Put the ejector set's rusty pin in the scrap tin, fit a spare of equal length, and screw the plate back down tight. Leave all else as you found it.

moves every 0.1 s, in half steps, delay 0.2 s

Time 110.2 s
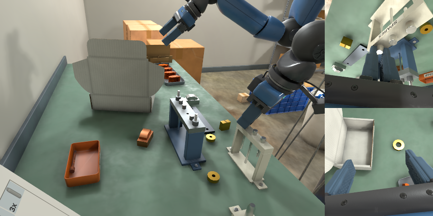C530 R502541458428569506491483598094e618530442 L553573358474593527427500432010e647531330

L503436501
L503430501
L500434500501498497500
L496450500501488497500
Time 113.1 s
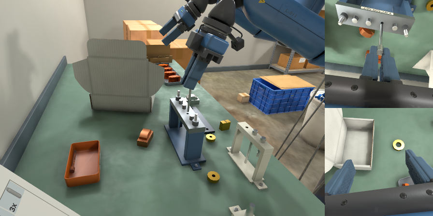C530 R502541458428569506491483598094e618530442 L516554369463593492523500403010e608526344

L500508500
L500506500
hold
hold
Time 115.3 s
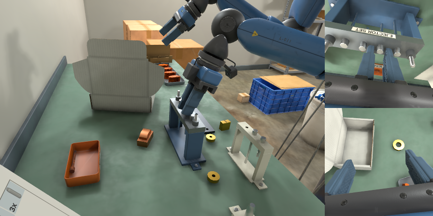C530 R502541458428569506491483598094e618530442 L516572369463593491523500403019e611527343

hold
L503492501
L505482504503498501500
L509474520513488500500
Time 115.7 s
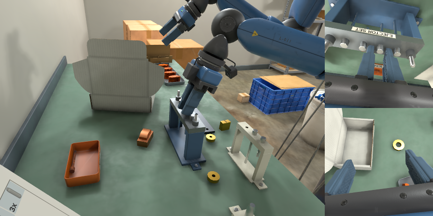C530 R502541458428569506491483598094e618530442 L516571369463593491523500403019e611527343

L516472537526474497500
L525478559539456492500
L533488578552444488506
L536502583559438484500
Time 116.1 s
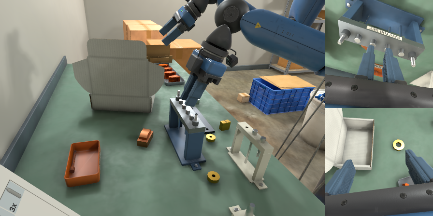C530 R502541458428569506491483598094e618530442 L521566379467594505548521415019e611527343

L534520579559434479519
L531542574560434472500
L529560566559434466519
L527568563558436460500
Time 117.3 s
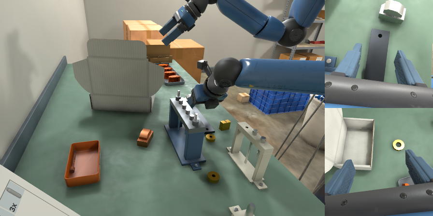C530 R502541458428569506491483598094e618530442 L535591411486577562597500523062e614528342

hold
hold
hold
hold
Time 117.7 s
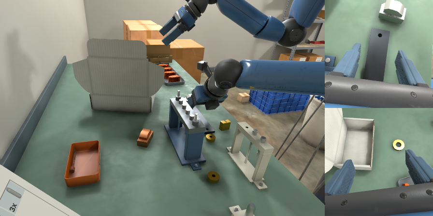C530 R502541458428569506491483598094e618530442 L535591411485577562597500523065e614528342

hold
L501508502
L501518502500502500494
L500528500
L500534500498500501492
L498526501
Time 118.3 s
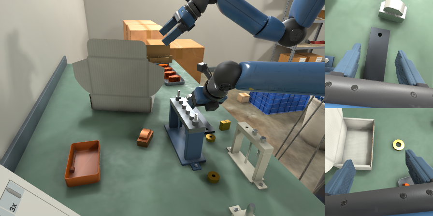C530 R502541458428569506491483598094e618530442 L535594411486577562598500522065e613527342

L500516500500500500500
L502508499
hold
L500500500
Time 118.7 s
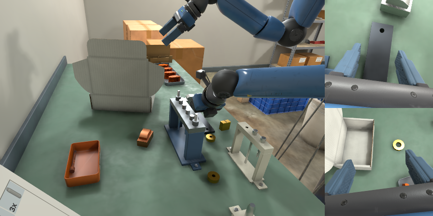C530 R502541458428569506491483598094e618530442 L535599411486577562597500522065e612527343

L500500500500500500460
L500500500500500500460
L500500500500500500460
L500500500500500500490
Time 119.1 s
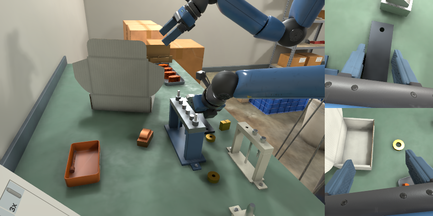C530 R502541458428569506491483598094e618530442 L535599411486577562597500522044e611527343

L500500500500500500490
L500500500500500500490
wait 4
L500490500
L500478500
L500448500
L498424496
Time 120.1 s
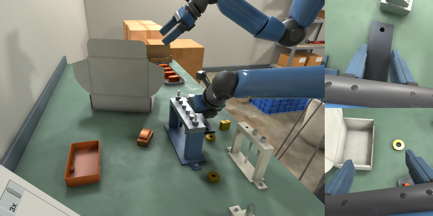C530 R502541458428569506491483598094e618530442 L535598411486577562597500522043e612527343

L495412482
L490412465
L481424444
L474436427
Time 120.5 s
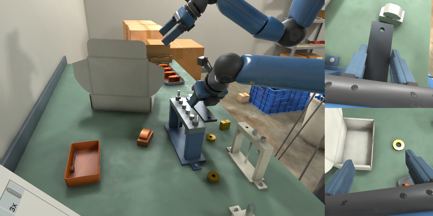C530 R502541458428569506491483598094e618530442 L534583408486577562597500522043e616528340

L472442419
L470442419500498500500
L472446424
L478456434
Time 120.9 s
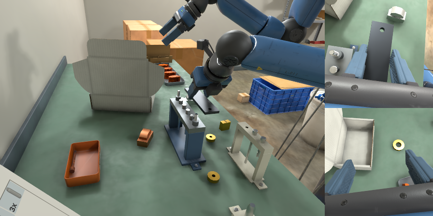C530 R502541458428569506491483598094e618530442 L528569393486577562597500523043e614528336

L485472456
L492486477
hold
hold
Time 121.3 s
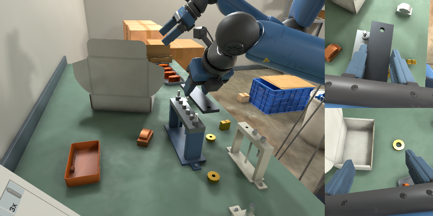C530 R502541458428569506491483598094e618530442 L524562381485577562597500523043e611528334

hold
L499498498
L496498497
L492498498
L489498497
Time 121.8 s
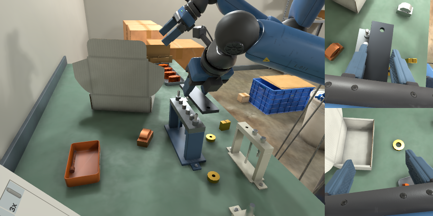C530 R502541458428569506491483598094e618530442 L523562380485577562597500523043e611528334

L489496497
L491496496
L491498496
L491498496
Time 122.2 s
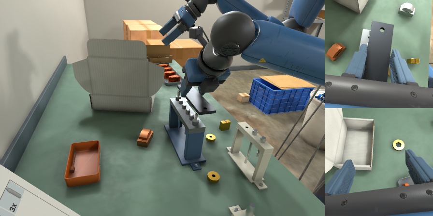C530 R502541458428569506491483598094e618530442 L521562380485577562597500523043e608527334

L492498498
L492498498
L489498497
L489496497
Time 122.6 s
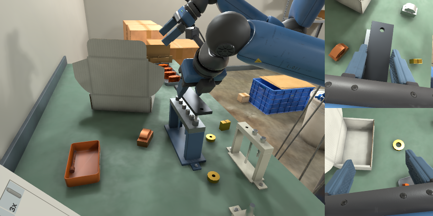C530 R502541458428569506491483598094e618530442 L519563379485577562597500523043e606526334

L494500497
L497502499
L500504500
L500506500
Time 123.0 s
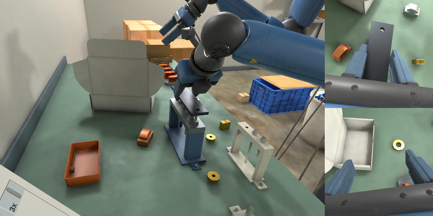C530 R502541458428569506491483598094e618530442 L517563379485577562597500523043e605525334

L502508499
L502508499
L502508499
L500508500
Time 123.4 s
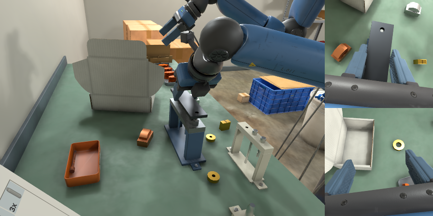C530 R502541458428569506491483598094e618530442 L517565379485577562597500523043e605525334

L502506499
L502506499
L502504499
L500500500
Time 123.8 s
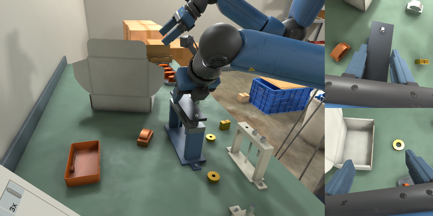C530 R502541458428569506491483598094e618530442 L517568379485577562597500523043e605526334

hold
hold
L502498499500500500514
hold
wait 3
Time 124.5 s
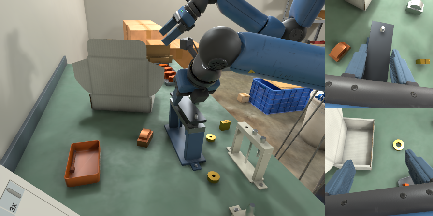C530 R502541458428569506491483598094e618530442 L517568379485577562597500523043e605525334

hold
hold
hold
L501492502
L503482501497500499500
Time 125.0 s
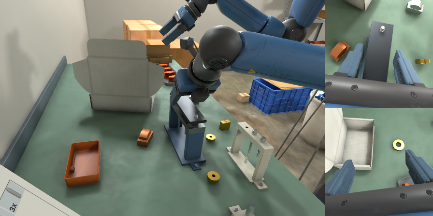C530 R502541458428569506491483598094e618530442 L517568379485577562597500523057e605525334

L511476499489500497500
L521474498481500494500
L532484496471500493500
L541498496463500490500
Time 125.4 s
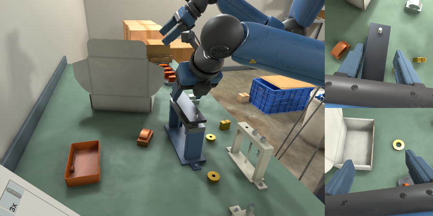C530 R502541458428569506491483598094e618530442 L519563378487582556597500523057e605526335

L546504496458500489500
L546504493458502489500
L546502493458502489500
L545506494458500489497
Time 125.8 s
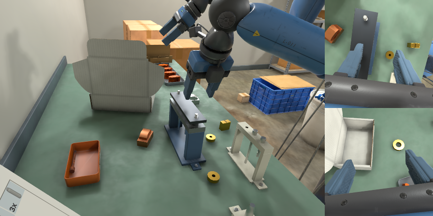C530 R502541458428569506491483598094e618530442 L528563377493596529597500523057e607526339

L538522495466500491500
L532542496474500494492
L523568497484500495500
L515588499495500498494
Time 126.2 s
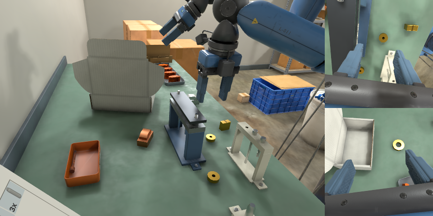C530 R502541458428569506491483598094e618530442 L537569376499600502597500523051e609526343

L512594501500500500500
L509588500
L504564500
L503536501
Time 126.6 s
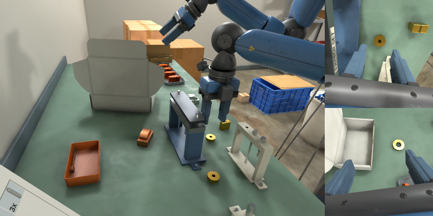C530 R502541458428569506491483598094e618530442 L540590376500600499597500523045e612527343

L501514502
hold
hold
hold
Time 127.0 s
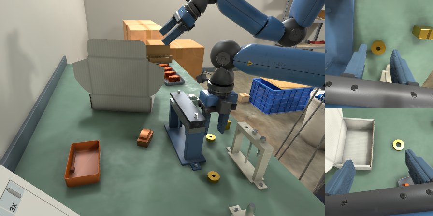C530 R502541458428569506491483598094e618530442 L540593376500600500597500523045e612527343

hold
hold
L498498501
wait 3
L499508498
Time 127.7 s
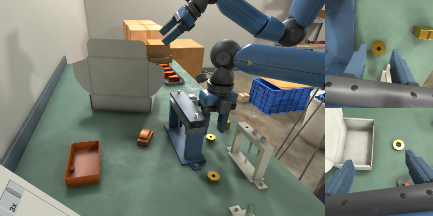C530 R502541458428569506491483598094e618530442 L540593376500600500597500523045e612527343

L499516498500500500496
L502524499
L501530502500500500494
L500526500
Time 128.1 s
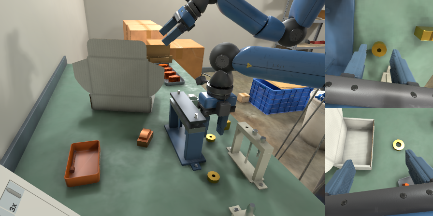C530 R502541458428569506491483598094e618530442 L540596376500600500597500523043e612527343

L500516500
hold
hold
L502500499500500500483
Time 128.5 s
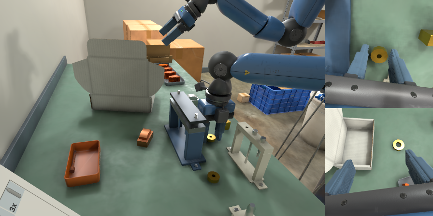C530 R502541458428569506491483598094e618530442 L540601376500600500597500523039e611527343

L502500499
hold
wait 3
L500490500
L500478500500498500500
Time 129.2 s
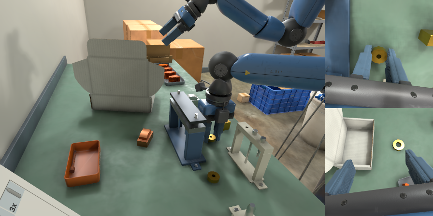C530 R502541458428569506491483598094e618530442 L540601376500600500597500523028e611527343

L496454502500490500500
L495432503500480500500
L493414504500472500500
L493408504500466500500
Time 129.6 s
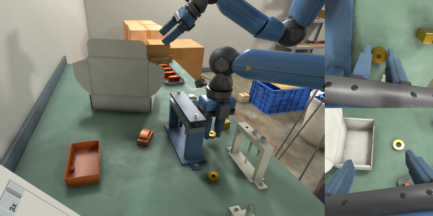C530 R502541458428569506491483598094e618530442 L539593376500600500596500528028e612527343

L486406508500462500500
L479412511499462498500
L459430520499462498500
L443452529500462500500
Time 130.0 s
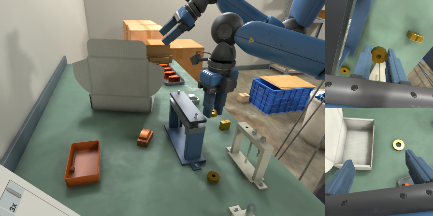C530 R502541458428569506491483598094e618530442 L537573377500600500585500552028e608526345

L429470536500464500500
L427480537500468500500
L443484529500476500500
L466490516501484502500
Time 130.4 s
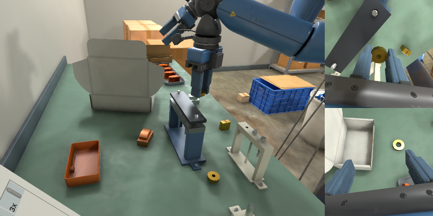C530 R502541458428569506491483598094e618530442 L524564384501600500567500574028e593517352

L486496508
hold
L502498499
hold
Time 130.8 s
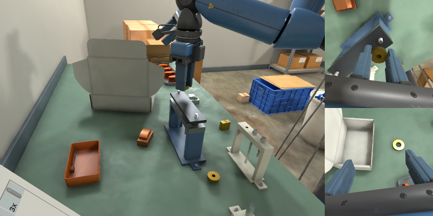C530 R502541458428569506491483598094e618530442 L517562388500600500560500580028e589514354

L498500501
L495502503
L490502507
L488502511
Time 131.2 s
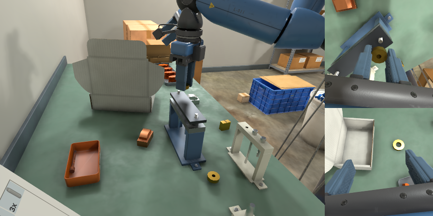C530 R502541458428569506491483598094e618530442 L517562388500600500560500580028e589514354

L486504512
L490504507
L495506503
L498508501
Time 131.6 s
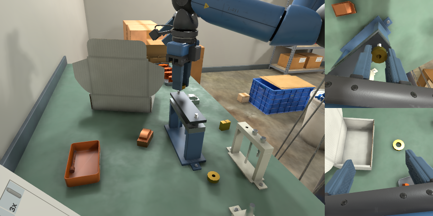C530 R502541458428569506491483598094e618530442 L514563390500600500560500580028e586511356

L500510500
L500508500
L500506500
L500504500
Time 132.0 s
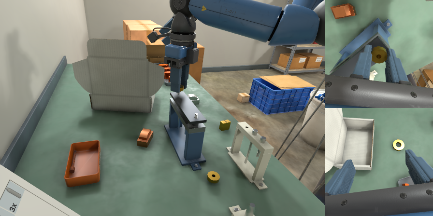C530 R502541458428569506491483598094e618530442 L514565390500600500560500580028e586511356

hold
hold
L500500500500544500500
L500500500500590500500
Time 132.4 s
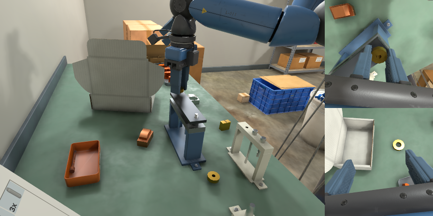C530 R502541458428569506491483598094e618530442 L514566390500600500560500580028e586511356

L500500500500608500500
L500500500500608500500
L500500500500608500500
L500500500500608500500
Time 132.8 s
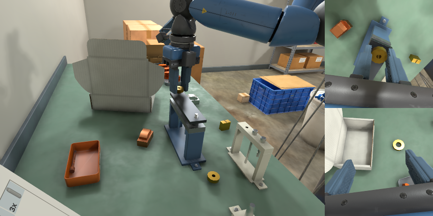C530 R502541458428569506491483598094e618530442 L514566390500600500596500528028e586511356

L499500498500608500500
L499500498500608500500
L499500498500608500500
L500500500500608500500
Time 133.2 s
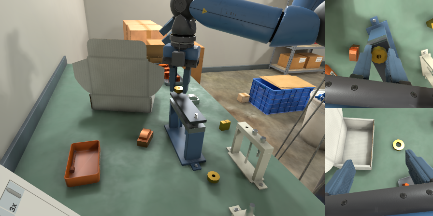C530 R502541458428569506491483598094e618530442 L514566390500600500581500441028e586511356

L498500501500608500500
L498500501500608500500
L498500501500610500500
L498500501500608500500
